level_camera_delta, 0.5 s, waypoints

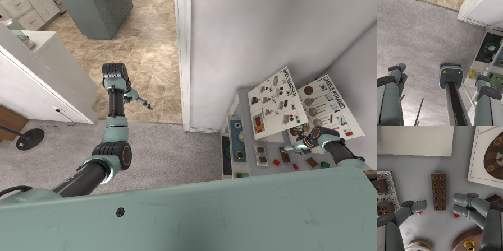R 601 777 258, 0 100 0, 100 0 -2, 44, tips 0 -31 129, 12 30 130, -12 30 130. L -281 585 433, 0 100 0, 99 0 10, 126, tips 0 75 145, 12 -74 147, -12 -74 147. Base. Camera 832, 0 87 49, 100 0 0

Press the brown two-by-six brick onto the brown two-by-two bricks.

R500502501500502500499t500500500i500500500m500500500 L500500500 B500500500
